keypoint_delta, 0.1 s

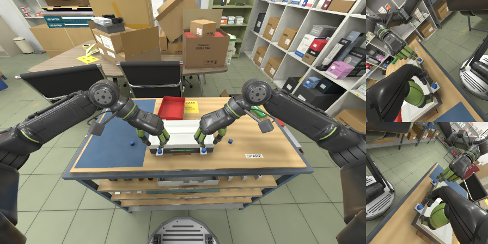R 95 391 273, 0 100 0, -99 0 -15, 30, tips 14 24 125, 24 69 125, 6 69 125, -10 40 66, -22 39 60. L -102 391 268, 0 100 -1, -100 0 9, 30, tips 15 -25 124, 24 -70 125, 6 -70 126, -10 -40 66, -21 -39 60. Base. Head 0 46. Camera 498, 0 72 69, 100 0 0

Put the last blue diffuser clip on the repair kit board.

R490512494504500502496500499t500500500i500499500m500500500r500501499l500500500 L511511494505500501495500500t500500500r500500500l500499500
